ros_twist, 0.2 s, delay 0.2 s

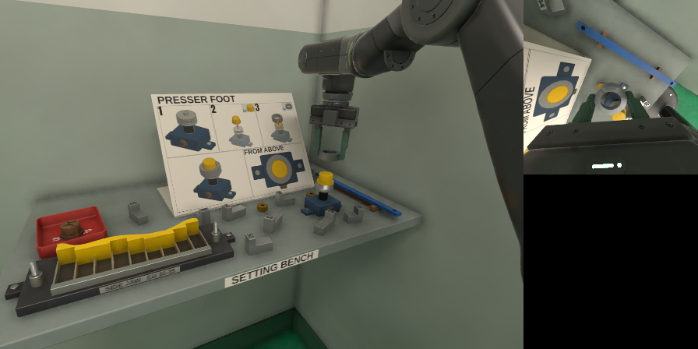R 674 -249 132, 0 0 -100, -87 -50 0, 55. Camera 166 295 331, 78 -52 -34, -54 -84 3

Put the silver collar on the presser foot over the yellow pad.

twist: {linear: {x: -0.050, y: 0.058, z: 0.002}, angular: {x: 0.00, y: 0.00, z: 0.71}}
gripper: {position: 0.045}
